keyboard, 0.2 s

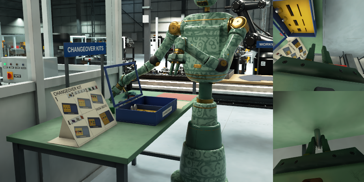R -214 468 2274, -58 80 18, -31 -1 -95, 19. L 228 197 1745, -29 89 -35, 76 -1 -65, 23. Base. Camera 504, 0 17 98, 100 1 0

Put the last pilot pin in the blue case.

R> a1 w1 x19
